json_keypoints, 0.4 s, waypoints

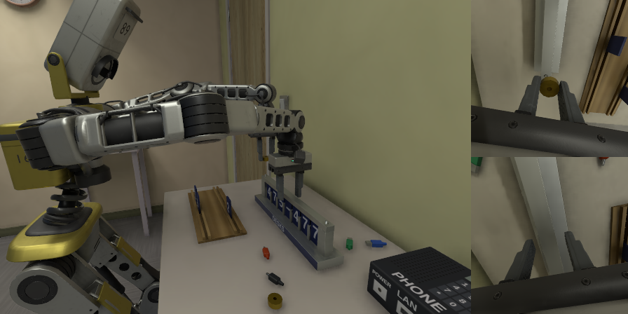R 579 -165 102, 0 0 -100, -100 -3 0, 45. L 569 -10 175, 0 0 -100, -99 11 0, 26. Base. Camera 278 -754 392, 23 94 -26, 97 -25 -4
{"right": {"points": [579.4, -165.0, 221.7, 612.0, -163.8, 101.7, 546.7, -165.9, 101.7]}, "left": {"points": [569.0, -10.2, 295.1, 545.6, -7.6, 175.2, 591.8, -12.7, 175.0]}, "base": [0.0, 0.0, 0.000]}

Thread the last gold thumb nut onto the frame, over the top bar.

{"right": {"points": [557.9, -199.9, 251.8, 588.2, -187.2, 131.9, 527.8, -212.1, 131.8]}, "left": {"points": [573.2, 4.5, 268.0, 564.1, -0.5, 148.0, 581.6, 9.5, 148.0]}}
